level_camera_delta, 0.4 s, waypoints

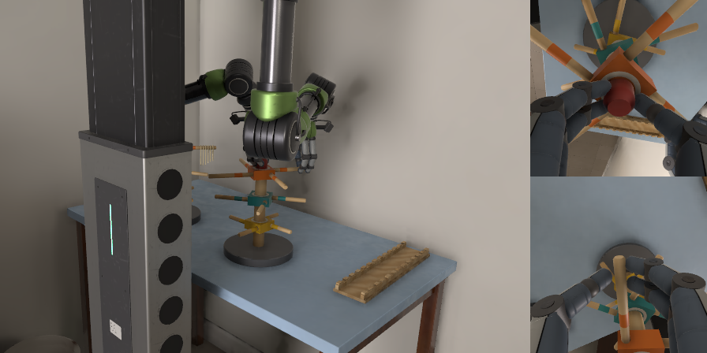R 120 337 1378, 0 100 0, 35 0 -94, 13, tips 0 -15 145, 12 15 147, -12 15 147. L 2 308 1315, 12 99 -8, 55 0 84, 21, tips 0 22 144, 12 -16 146, -12 -16 147. Base. Camera 582, 1 26 97, 100 -4 0

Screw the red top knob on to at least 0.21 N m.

R500500500500500500499i500499500m500500499 L500499501500525500485t500473488i500524489m500525489 B500500500
